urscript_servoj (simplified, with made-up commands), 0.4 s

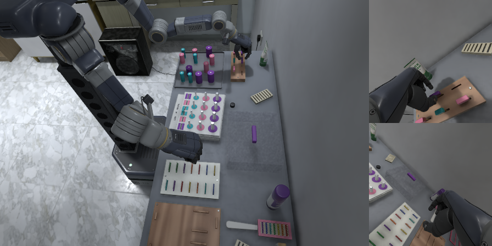R joints 36 41 17 96 23 -114 -47, 439 -458 268, 0 0 -100, 99 16 0, 17, tips 15 24 124, 15 69 126, 6 44 74, -10 40 66, -21 39 60. L joints 6 32 -10 64 2 -56 4, 644 195 76, 5 0 -100, -100 -1 -5, 7, tips 15 -31 124, 15 -63 125, 7 -43 74, -10 -40 66, -21 -39 59. Torso joints 635. Base. Camera 529 -756 881, -15 55 -82, 99 9 -12
right: servoj([0.6315, 0.7108, 0.2969, 1.6714, 0.3930, -1.9826, -0.8235])
right: rq_move(209)
right: set_thumb([0.015, 0.024, 0.124])
right: set_index([0.015, 0.069, 0.126])
right: set_middle([0.006, 0.044, 0.074])
right: set_ring([-0.010, 0.040, 0.066])
right: set_little([-0.021, 0.039, 0.060])
left: servoj([0.0962, 0.5643, -0.1664, 1.1117, 0.0428, -0.9763, 0.0717])
left: rq_move(235)
left: set_thumb([0.015, -0.031, 0.124])
left: set_index([0.015, -0.063, 0.125])
left: set_middle([0.007, -0.043, 0.074])
left: set_ring([-0.010, -0.040, 0.066])
left: set_little([-0.021, -0.039, 0.059])
set_torso([0.635])
set_base([0.000, 0.000, 0.0000])

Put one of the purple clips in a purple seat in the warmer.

right: set_middle([0.006, 0.044, 0.073])
left: servoj([0.0959, 0.5530, -0.1660, 1.0740, 0.0418, -0.9265, 0.0702])
left: rq_move(234)
left: set_middle([0.007, -0.044, 0.074])
left: set_little([-0.021, -0.040, 0.059])
set_base([0.000, 0.000, -0.0001])
